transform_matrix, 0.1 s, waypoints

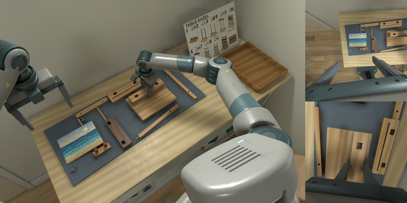R 703 -302 63, 1 -1 -100, 100 -3 1, 44. L 608 170 437, 0 0 -100, 0 -100 0, 128. Base. Camera 97 144 1061, 44 -36 -82, -63 -77 -1
right matrix: 0.031 0.999 0.009 0.703 0.999 -0.031 -0.008 -0.302 -0.008 0.009 -1.000 0.063; gripper: 0.044
left matrix: 1.000 0.000 -0.002 0.608 0.000 -1.000 0.001 0.170 -0.002 -0.001 -1.000 0.437; gripper: 0.128
base: 0.000 0.000 0.000

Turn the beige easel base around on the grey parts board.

right matrix: 0.029 1.000 0.002 0.703 1.000 -0.029 -0.010 -0.303 -0.010 0.003 -1.000 0.059; gripper: 0.034
left matrix: 1.000 0.000 -0.001 0.608 0.000 -1.000 0.000 0.170 -0.001 0.000 -1.000 0.437
